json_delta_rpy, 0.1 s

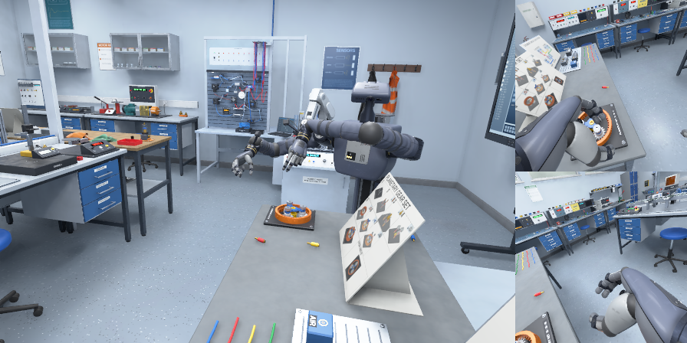R 583 -332 149, 36 68 -64, 88 -47 0, 35, tips 15 22 124, 24 71 125, 6 72 125, -10 40 66, -21 39 60. L 496 -158 203, 25 -32 -91, -78 -62 0, 46, tips 15 -16 125, 24 -77 125, 7 -78 125, -10 -41 66, -21 -40 59. Base. Camera 1567 642 562, -71 -65 -28, -68 73 3

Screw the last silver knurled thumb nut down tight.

{"left": {"position": {"x": 0.1, "y": -0.6, "z": 0.2}, "grip": 0.49}}
